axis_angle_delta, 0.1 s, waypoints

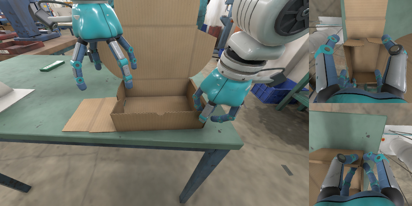R 367 -135 62, 18 0 -98, -71 69 -12, 20, tips 0 -16 123, 17 0 123, 0 17 123, -17 0 123. L 414 102 148, 1 -2 -100, 68 73 -1, 120, tips 0 67 123, 67 0 123, 0 -66 123, -67 0 123. Base. Head 0 40. Camera 162 0 269, 77 0 -64, 0 -100 0

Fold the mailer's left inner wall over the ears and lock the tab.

right position: 0.0 0.0 -0.1; rotation: -0.14 -0.12 -0.98 0.5; gripper: 1.1; thumb: 0.0 0.4 0.0; index: -0.5 0.0 0.0; middle: 0.0 -0.3 0.0; ring: 0.5 0.0 0.0
left position: -0.3 9.0 -0.5; rotation: -1.00 0.05 0.03 5.2; gripper: 12.6; thumb: 0.0 0.6 0.0; index: 0.6 0.0 0.0; middle: 0.0 -0.7 0.0; ring: -0.6 0.0 0.0
base: 0.0 0.0 0.0
head: -0.4 0.0
